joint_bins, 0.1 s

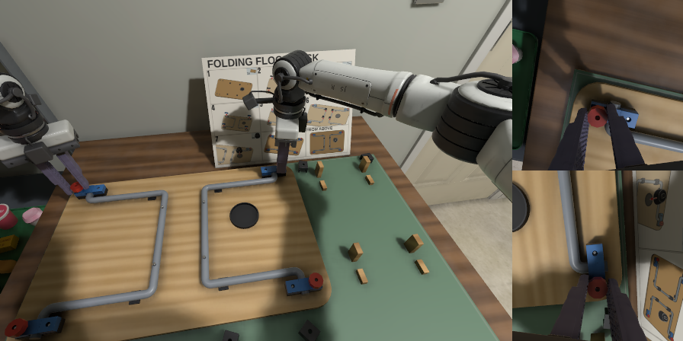R joints 83 18 -92 58 -93 83 143, 589 -144 61, -1 1 -100, 97 -23 -1, 25. L joints 85 41 -96 54 -88 81 -145, 587 379 62, -1 0 -100, 37 -93 0, 25. Torso joints 371. Base. Camera 148 -11 538, 66 -10 -74, -14 -99 0

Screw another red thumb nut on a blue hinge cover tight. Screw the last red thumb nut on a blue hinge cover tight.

128 129 128 129 129 127 145 80 128 128 128 128 128 128 111 80 128 128 128 128
